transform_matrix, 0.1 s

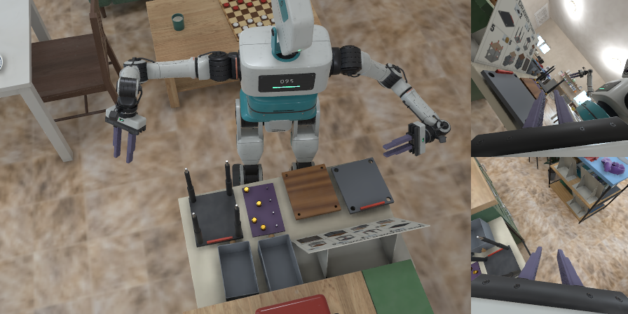R 410 -579 378, 43 -22 -88, -49 -87 -3, 40. L 289 399 135, 38 -92 5, -47 -15 87, 24. Base. Camera 1310 -186 1819, -52 -1 -85, 4 100 -3
right matrix: 0.757 -0.491 0.431 0.410 -0.441 -0.871 -0.217 -0.579 0.482 -0.026 -0.876 0.378; gripper: 0.040
left matrix: 0.794 -0.474 0.381 0.289 0.354 -0.149 -0.923 0.399 0.495 0.868 0.050 0.135; gripper: 0.024
base: 0.000 0.000 0.000

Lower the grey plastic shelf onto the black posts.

right matrix: 0.783 -0.429 0.450 0.410 -0.373 -0.903 -0.213 -0.586 0.498 -0.001 -0.867 0.381
left matrix: 0.853 -0.315 0.415 0.297 0.401 -0.112 -0.909 0.417 0.333 0.942 0.031 0.099
